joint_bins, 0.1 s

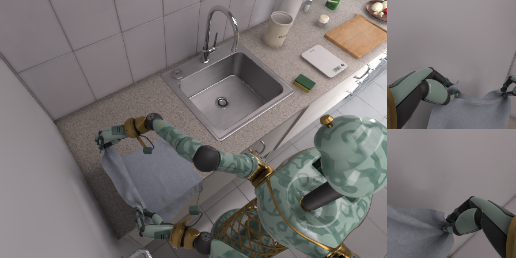R joints 134 12 -74 84 -58 54 84, 448 -532 1140, 52 -25 -82, 73 -36 58, 0, tips 12 31 105, 17 41 105, 4 39 106. L joints 120 -19 63 61 17 16 3, 450 -276 1149, 1 -93 -37, -96 9 -27, 0, tips 15 -40 102, 19 -46 107, 4 -31 101. Torso joints 686. Camera 453 -81 1867, -35 -39 -85, -80 60 5

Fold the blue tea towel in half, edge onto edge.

132 134 126 134 124 141 119 0 128 128 128 128 128 128 128 128 128 116 136 140 142 104 140 124 0 128 128 128 128 128 128 128 128 128 128
